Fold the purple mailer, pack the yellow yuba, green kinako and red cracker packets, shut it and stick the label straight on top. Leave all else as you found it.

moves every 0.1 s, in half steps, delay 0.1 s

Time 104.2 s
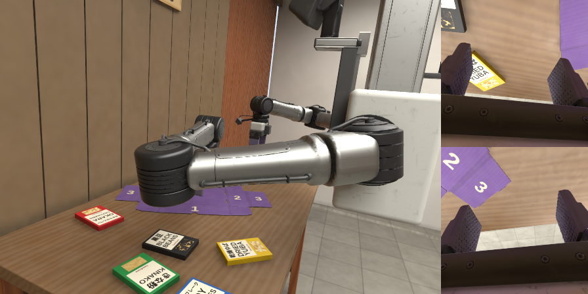C512 R545562541500600500541500591094e617528578 L495576448500600500540500592094e480539368

hold
R500498500 L500498500
R500490500e500490500 L500490500e500490500
R500480500e500480500 L500480500e500480500
R500470500e500470500 L500472500e500470500
R500464500e500464500 L500464500e500464500
R500454500e500458500 L500454500e500458500
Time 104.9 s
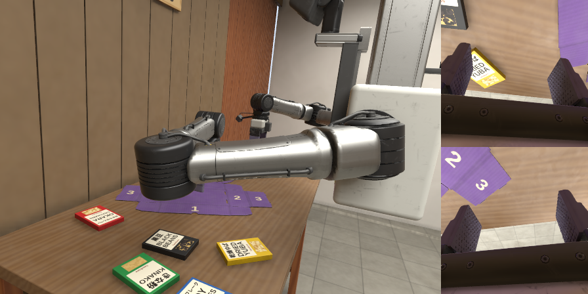C512 R545557541500600500541500591094e617522578 L495571448500600500540500592094e480533368

R500448500e500454500 L500446500e500452500
R500446500e500452500 L500446500e500450500
R500450500e500452500 L500450500e500450500
R500454500e500452500 L500454500e500454500
R500456500e500454500 L500456500e500456500
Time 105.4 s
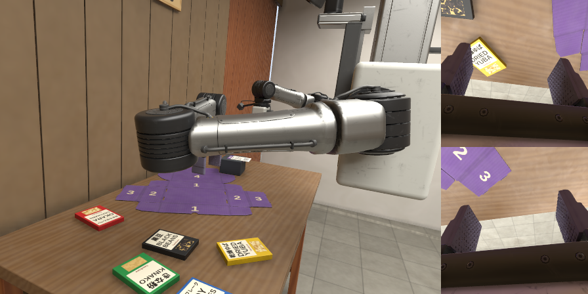C512 R545543541500600500541500591094e617509578 L495558448500600500540500592094e480520368

R500456500e500456500 L500456500e500456500
R498456501e500456500 L500456500e500454500
R500454500e500454500 L500454500e500454500
R500454500e500454500 L500454500e500454500
R500458500e500456500 L500458500e500456500
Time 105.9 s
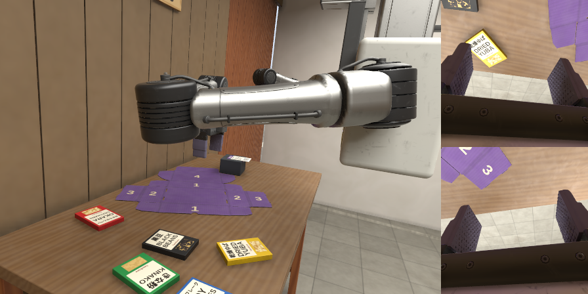C512 R545531541500600500541500591094e617497578 L495546448500600500540500592094e480508368

R500458500e500458500 L500458500e500458500
R500458500e500458500 L500458500e500458500
R500456500e500458500 L500456500e500458500
R500460500e500458500 L500460500e500458500
R500460500e500460500 L500460500e500460500
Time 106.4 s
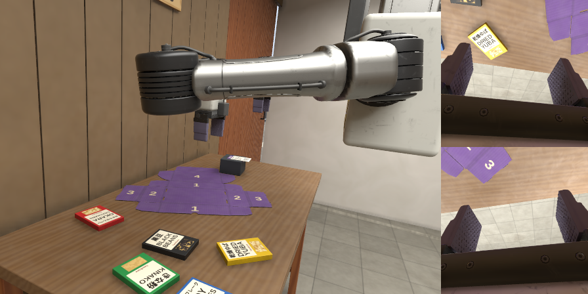C512 R545521541500600500541500591094e617488578 L495536448500600500540500592094e480499368

R500462500e500462500 L500462500e500462500
R500462500e500462500 L500462500e500462500
R500462500e500462500 L500462500e500462500
R500462500e500462500 L500462500e500462500
R500462500e500462500 L500462500e500462500
